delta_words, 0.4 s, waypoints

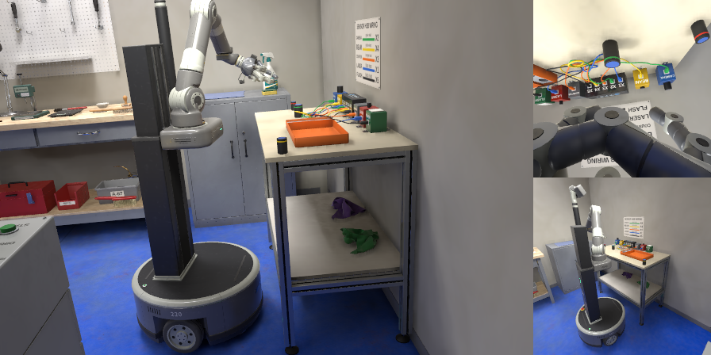R 17 208 2363, 86 52 -3, 14 -18 97, 64, tips 0 -38 169, 30 -51 59, 0 50 178, -30 -53 56. Base. Camera 1274, -2 30 95, 100 8 0

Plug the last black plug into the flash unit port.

R left 7 up 11 away 6 tipaway 0 open 1t500500500i500502496m500500500r500503496
